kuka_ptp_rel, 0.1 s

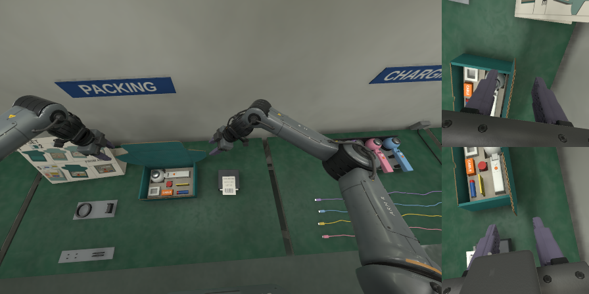R joints 68 25 -76 84 -64 0 51, 522 16 275, 0 56 -83, 100 0 0, 50. L joints 101 57 -120 75 -72 11 19, 521 488 286, 0 0 -100, 100 1 0, 50. Torso joints 665. Base. Camera 222 -4 897, 44 -3 -90, -6 -100 0

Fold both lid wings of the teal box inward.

R: PTP_REL {A1 -0.20, A2 -0.49, A3 -0.19, A4 -0.49, A5 0.30, A6 -0.20, A7 -0.17}
L: PTP_REL {A1 -0.64, A2 -0.09, A3 0.03, A4 -0.20, A5 0.55, A6 -0.13, A7 0.01}
